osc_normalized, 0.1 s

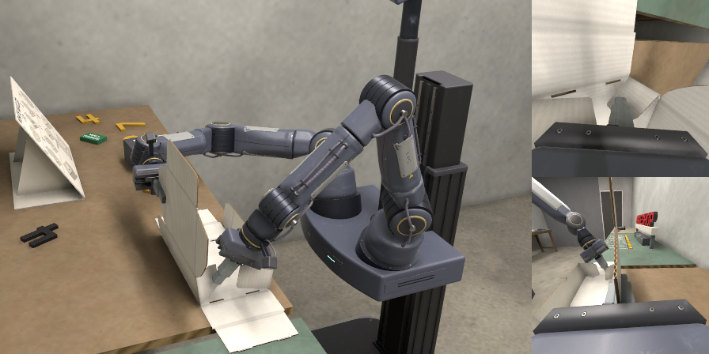R 602 -21 153, 1 99 -13, 100 0 7, 3. L 545 202 50, 52 -25 -82, 84 0 54, 0. Base. Camera 905 1285 844, -36 -83 -43, -92 39 2

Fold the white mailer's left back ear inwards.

[0.000, 0.000, 0.000, 0.000, 0.000, 0.000, 1.00, 0.043, -0.045, 0.002, 0.016, 0.000, 0.009, 1.00, 0.000, 0.000, 0.000]
